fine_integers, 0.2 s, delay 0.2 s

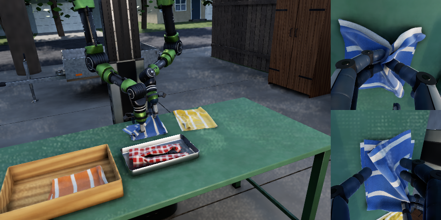R 349 -69 79, -60 0 -80, -80 -9 60, 46, tips 0 -32 146, 12 31 147, -12 31 147. L 285 48 88, -1 0 -100, 100 -1 -1, 0, tips 0 7 142, 12 -9 145, -12 -8 145. Base. Camera 1536 -370 673, -86 34 -39, 38 92 -5
34857,-6877,7851,19398,-17805,-6524,4572,0,-3214,14597,1151,3066,14685,-1152,3069,14682,28497,4838,8776,-22211,-22093,179,0,0,678,14227,1151,-948,14523,-1151,-807,14460,0,0,0

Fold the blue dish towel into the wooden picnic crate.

34868,-6922,5500,18966,-17152,-7196,5515,0,-3685,14597,1152,3544,14685,-1151,3547,14682,28448,4820,8795,-22215,-22094,166,0,0,-154,13853,1152,-76,14178,-1151,-34,14137,-2,-11,0
